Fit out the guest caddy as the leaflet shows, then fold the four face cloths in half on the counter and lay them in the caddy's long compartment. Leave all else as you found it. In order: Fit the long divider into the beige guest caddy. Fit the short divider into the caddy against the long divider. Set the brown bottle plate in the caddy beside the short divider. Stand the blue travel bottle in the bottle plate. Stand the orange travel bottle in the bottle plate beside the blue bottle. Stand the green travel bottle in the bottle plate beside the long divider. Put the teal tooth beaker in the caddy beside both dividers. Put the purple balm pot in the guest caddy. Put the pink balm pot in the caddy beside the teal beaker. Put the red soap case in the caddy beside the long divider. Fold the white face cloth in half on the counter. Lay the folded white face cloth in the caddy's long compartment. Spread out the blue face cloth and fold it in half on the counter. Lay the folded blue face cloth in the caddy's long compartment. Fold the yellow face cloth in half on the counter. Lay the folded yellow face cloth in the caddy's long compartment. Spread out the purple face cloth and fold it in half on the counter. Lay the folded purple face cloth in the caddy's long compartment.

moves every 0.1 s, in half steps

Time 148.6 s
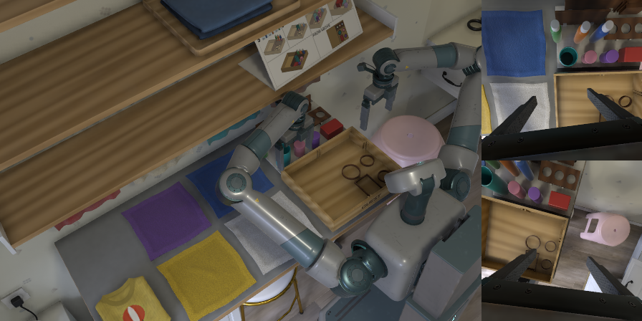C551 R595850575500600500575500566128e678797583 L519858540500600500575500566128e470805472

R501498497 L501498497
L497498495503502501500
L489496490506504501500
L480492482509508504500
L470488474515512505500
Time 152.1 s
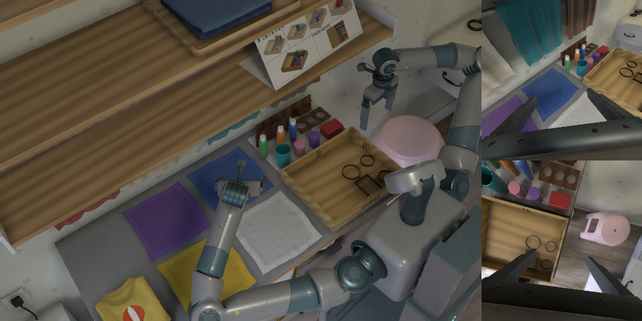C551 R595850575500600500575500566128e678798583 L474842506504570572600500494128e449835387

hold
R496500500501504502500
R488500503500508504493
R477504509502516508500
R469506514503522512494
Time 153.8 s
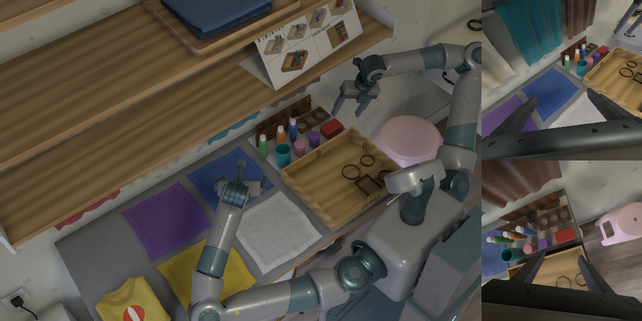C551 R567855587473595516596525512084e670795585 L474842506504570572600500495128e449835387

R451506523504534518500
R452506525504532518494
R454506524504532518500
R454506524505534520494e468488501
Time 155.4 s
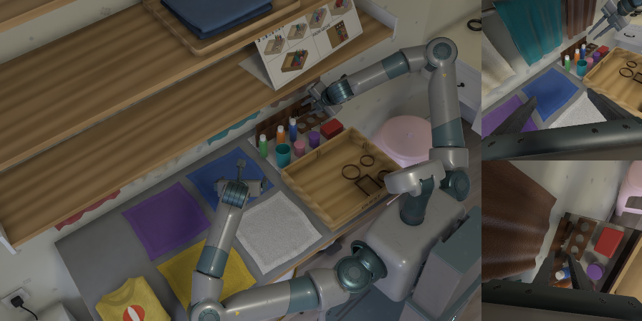C551 R534861605463577552559563449035e640789585 L474842506504570572600500495128e449835387

R443542549501522521500
R447542547500520519500
R459534537501514516500
R470524528500510512500
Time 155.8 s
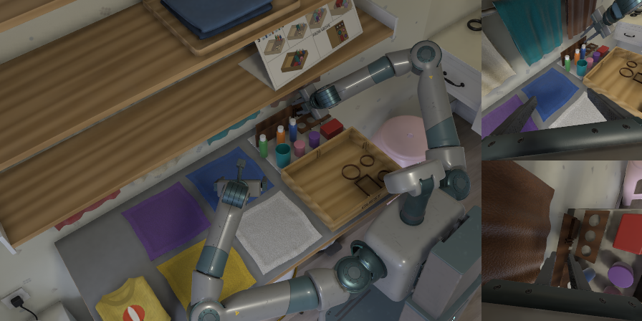C551 R524868613462573556545568442030e631794588 L474842506504570572600500495128e449835387

R484512517501506509500
R494504506500502504497
R501500502499500503497
R502498499500500500497
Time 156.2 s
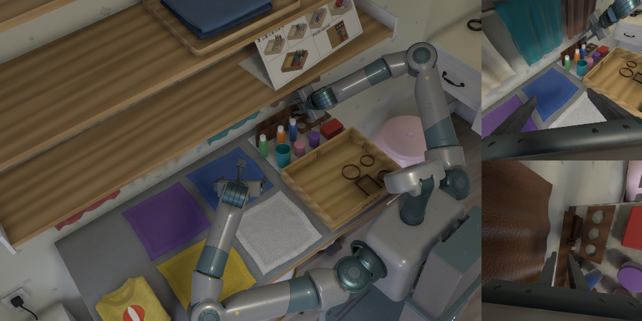C551 R522870615460572557541570441027e629796589 L474842506504569572600500494128e449835387

L503498501
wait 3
R504498500
hold
R504498500
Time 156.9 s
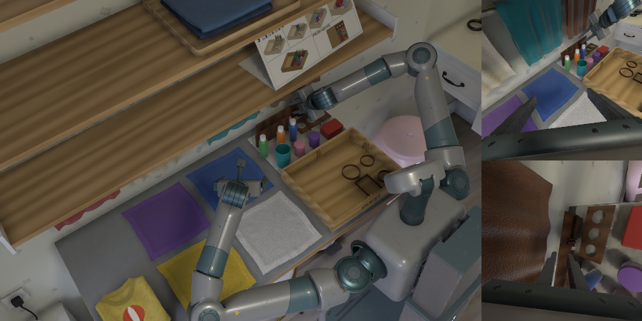C551 R522870615461572557541570441027e629796589 L474842506504570572600500494128e449835387

R507496500
hold
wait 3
R502500499
R501502502
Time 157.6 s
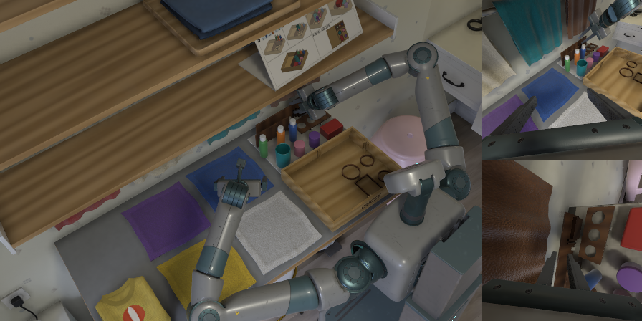C551 R522870615461572557541570441027e629796589 L474842506504570572600500494128e449835387

R499504503
R497506507
R497508507
R495508508
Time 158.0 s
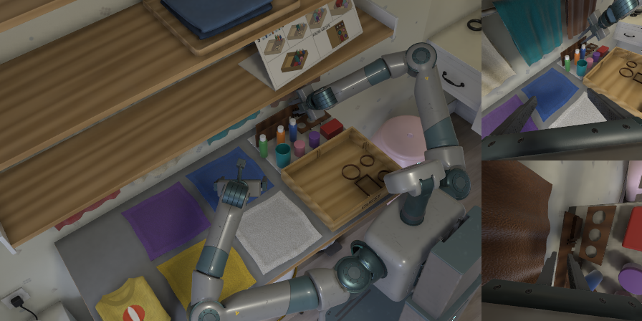C551 R521871616461572557541569441027e628796589 L474842506504570572600500494128e449835387

R495508508
R496508509
R498508508
R498508508
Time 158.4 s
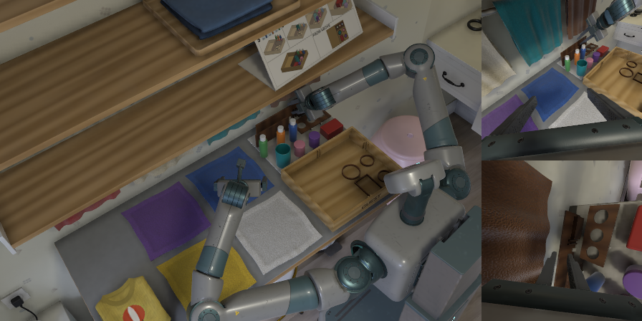C551 R520873618461572557541570441027e627798590 L474842506504570572600500494128e449835387

R497510507
R497510507e491504501
R497508507
R496506509
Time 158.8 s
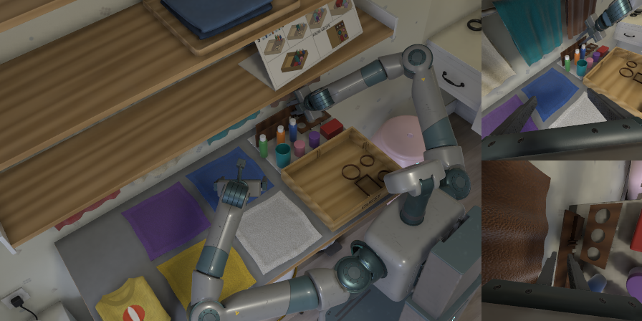C551 R520874619461572557541569441027e626798590 L474842506504570572600500494128e449835387

R495506508
R495508508
R495508508
R495508508
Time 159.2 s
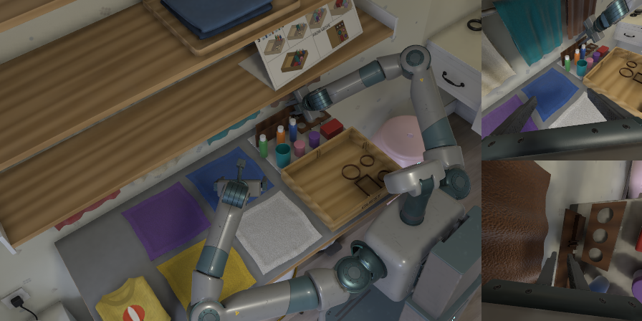C551 R518876620461572557541569441027e625800591 L474842506504570572600500494128e449835387

R497508507
R498508508
R498508508
R496510509
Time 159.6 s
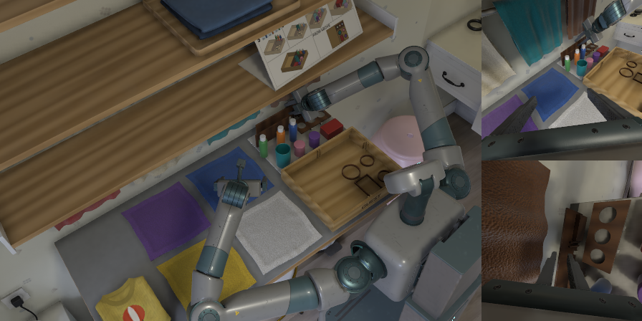C551 R517877622461572557541570441027e624801591 L474842506504570572600500494128e449835387

R495510508
R495508508
R497506507
R497506507
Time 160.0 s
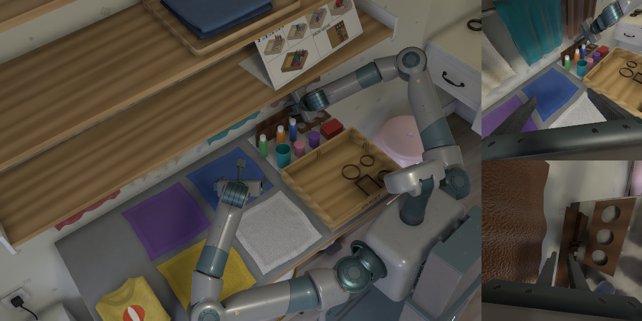C551 R516879623461572557541569441027e623802592 L474842506504570572600500494128e449835387

R498506504
hold
hold
hold
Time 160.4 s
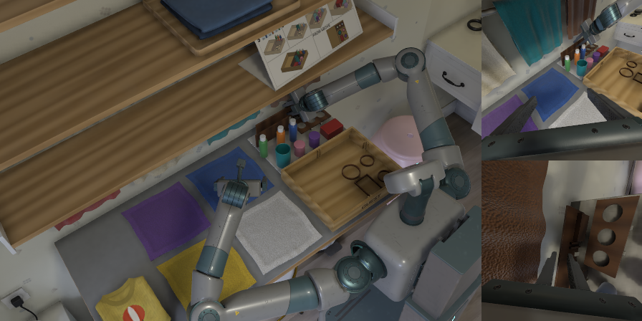C551 R515881624461572557541570441027e622803592 L474842506504570572600500494128e449835387

R504498500500498500497
R503498501498498501496
R503498501498500501497
hold
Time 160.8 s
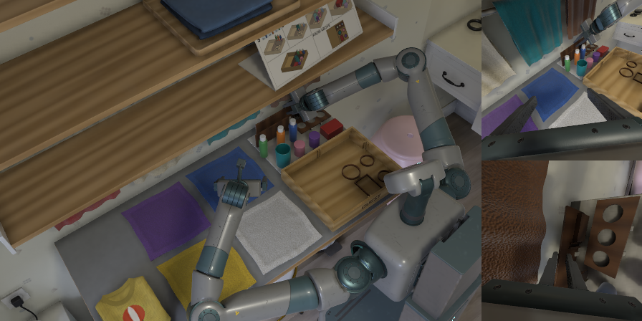C551 R516881624460572557541569441021e623803592 L474842506504570572600500494128e449835387

R502498499500500500497
hold
hold
R503500501501500502497
hold
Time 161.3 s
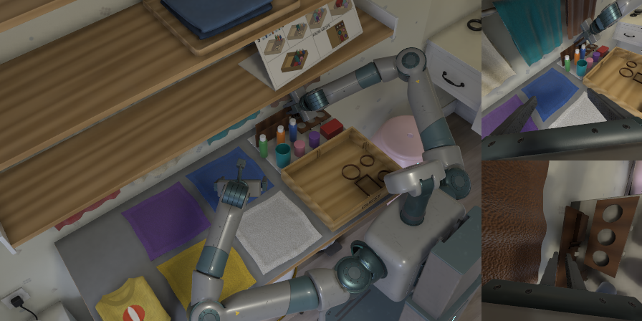C551 R516880624460572557541569441018e623803592 L474842506504569572600500494128e449835387

hold
R501500502500500500500
hold
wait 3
R503494501
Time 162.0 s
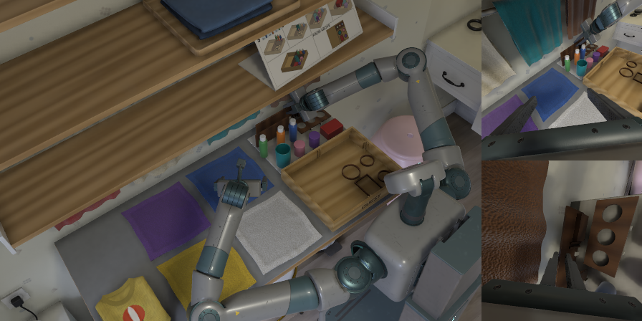C551 R516880624460572557541569441018e623803592 L474842506504569572600500494128e449835387

R503490501
R504486500503500501500
R505484497503500501497
R506484494
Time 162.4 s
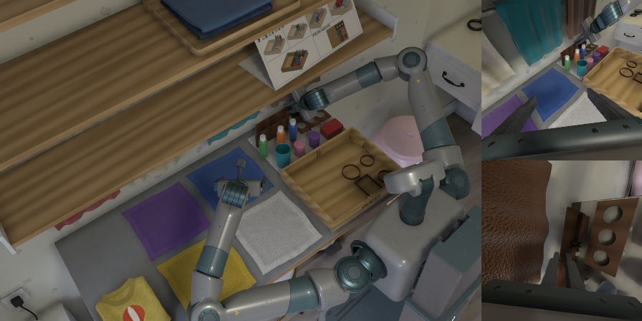C551 R516879624460572557541570441014e623802592 L474842507504570572600500494128e449835387

R506484494500500500497
hold
R503494498500500500497
hold
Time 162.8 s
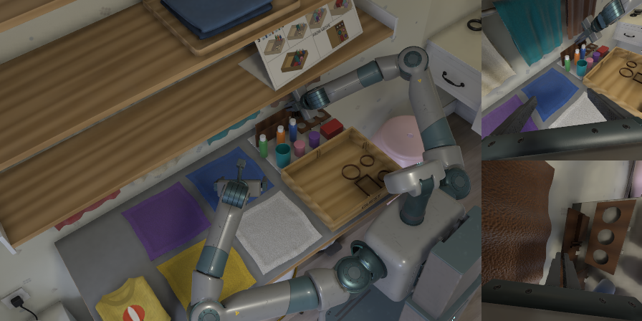C551 R516877623460572557541570441007e624801591 L474842506504569572600500494128e449835387

R502498499500500500497
hold
hold
R503500501
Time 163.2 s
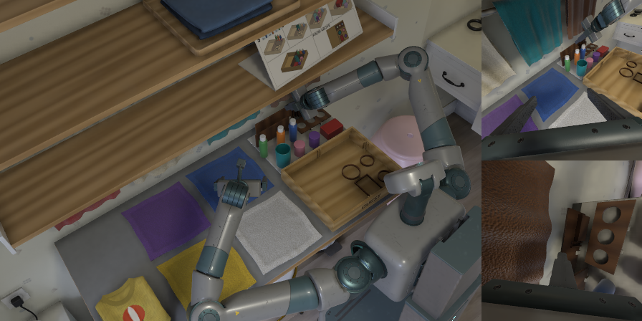C551 R516877623460572557541570441000e624801591 L474842506504569572600500494128e449835387

hold
R504498500500500500509
R510494496499498503500
R518490491498496504513
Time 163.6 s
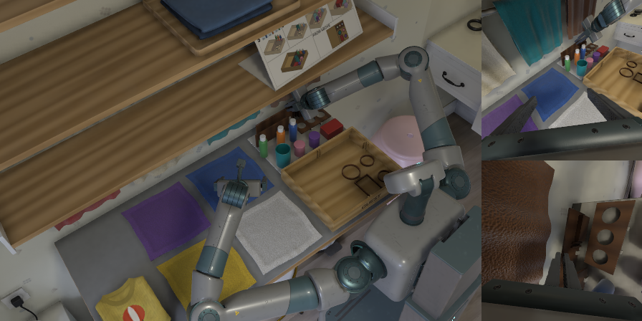C551 R517877623460572557541570441013e624801591 L474842506504570572600500494128e449835387

R528482485495492508500
R536480482492490510503
R543480485488486512500
R545486493487484513500
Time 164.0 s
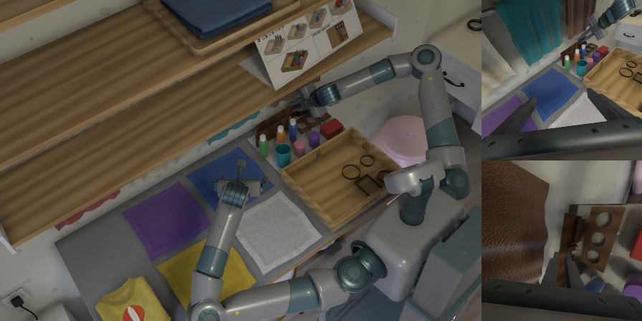C551 R523874620452572550541569441016e635802593 L474842506504569572600500494128e449835387

R543494502483482515500
R543500509481482514504
R542504512479480515500e589540511
R542504514479480515500
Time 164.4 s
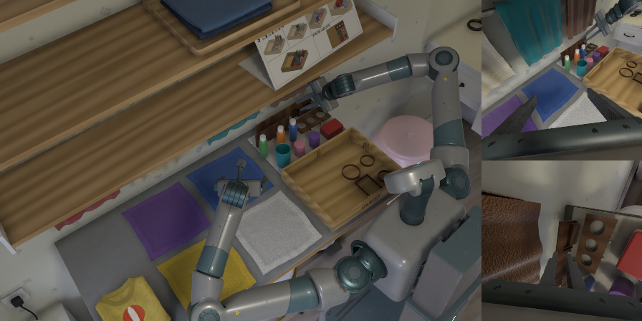C551 R530874621441572536542566438020e651808595 L474842507504569572600500494128e449835387

R542504514479480515500
R542502514479480515504
R542502514480480517500
R543502513480480517500
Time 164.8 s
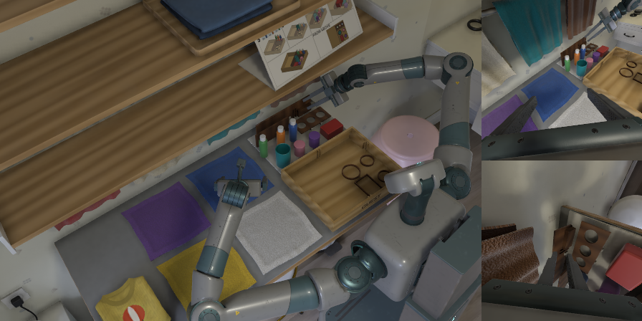C551 R537875624431570520544562435024e665816596 L474842507504569572600500494128e449835387

R543502513480480517500
R543502513479480515504
R542500514479480515500
R537500515479482515500
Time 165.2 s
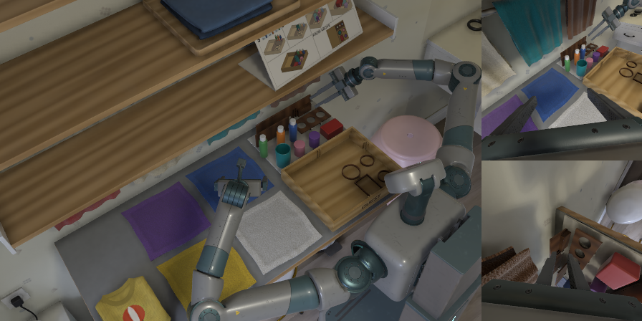C551 R544875627424565503546557432028e675827597 L474841507504570572600500494128e449835387

R531500516476484515500
R524500516472488512500
R516500518470490509500
R512500519469492507500
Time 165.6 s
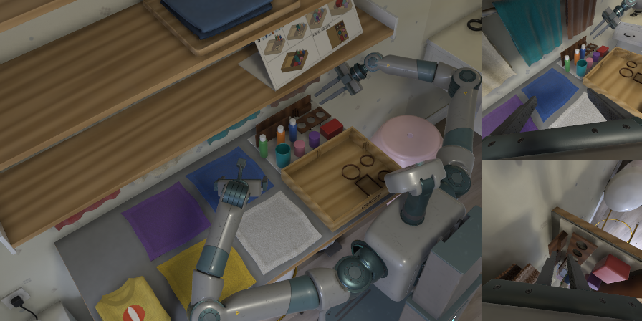C551 R548876630420559487548549427028e677836597 L474841507504570572600500494128e449835387

R510498520469492507500
R510498520469494507500
R510496520470494509500
R508496521469494507500
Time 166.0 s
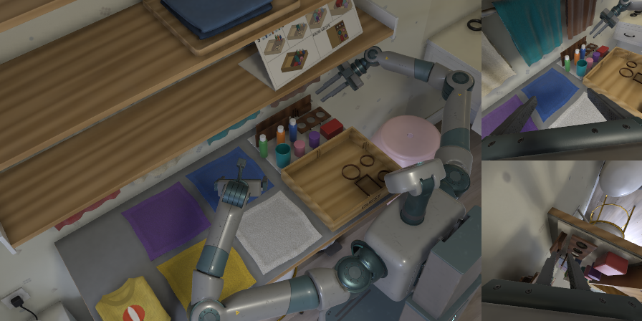C551 R549876634419552474549537421028e673840599 L474842507504570572600500494128e449835387

R505496520469494507500
R500498519469494507500
R489498516468494505500
R482496516470496504500e429516518
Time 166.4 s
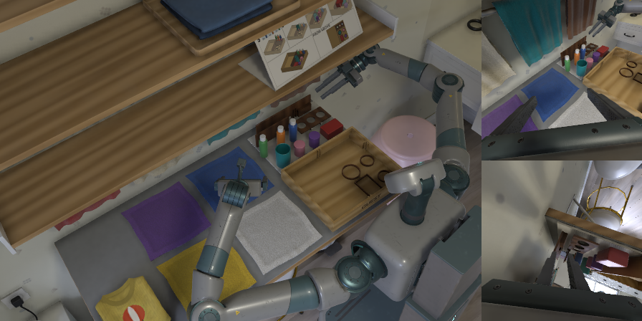C551 R549876637418543461551523417028e665845602 L474841507504570572600500495128e449835387

R475496513472496503500e427516514
R476496510476498503500e435516512
R481498507480498503500e443512507
R487496506488498503500e456512506
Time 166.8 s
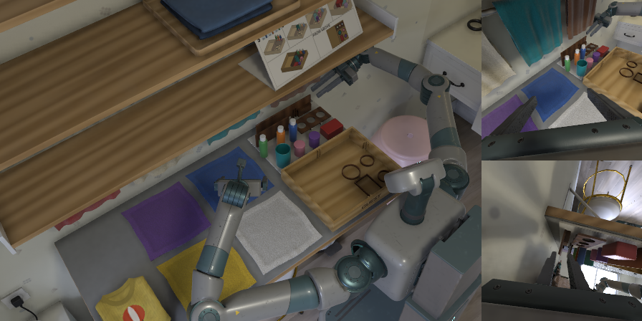C551 R545876640418535454552512416028e654847604 L474842507504570572600500494128e449835387

hold
hold
hold
hold
hold
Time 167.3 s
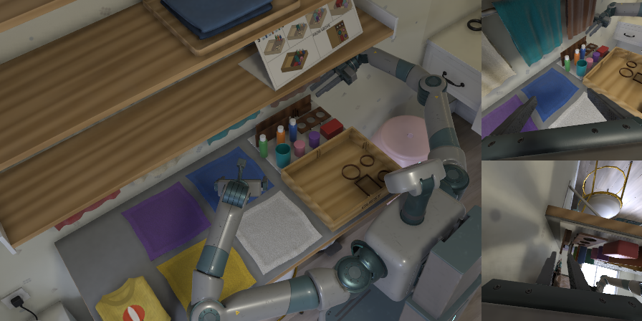C551 R544875640418534453553511416028e652848604 L474842507504570572600500494128e449835387

hold
hold
R500498496
R498498497
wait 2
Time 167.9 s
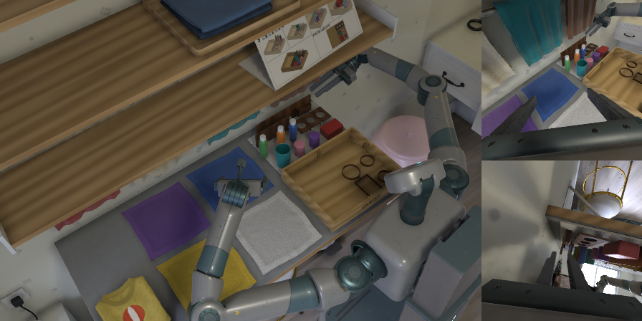C551 R544875640418534454553511416028e652848604 L474842507504570572600500494128e449835387

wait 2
R500498496
R497500495499500498500
R493502493
R490502492
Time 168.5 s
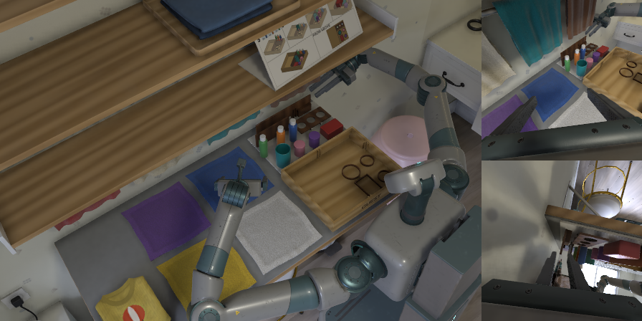C551 R543876639418534453553510416028e651848604 L474842507504570572600500494128e449835387

R489502490
R489502490
R489502490498500501500
R489502490
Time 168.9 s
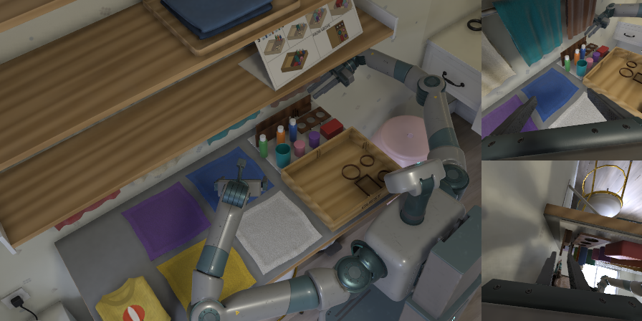C551 R541876638419534453553510416028e651848604 L474842507504570572600500494128e449835387

R489504490
R491504489
R491502489
R489502490499500498500
